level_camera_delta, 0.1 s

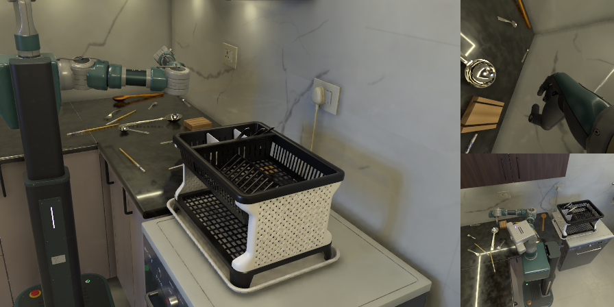R -190 562 2038, 62 77 16, -24 -1 97, 11, tips 18 28 106, 18 65 108, 6 43 74, -10 40 66, -21 40 59. Base. Camera 761, 2 41 91, 100 -4 0

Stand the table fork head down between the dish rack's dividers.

R457527533497481510499t500500500i500500500m500500500r500500500l500500499 B500500500
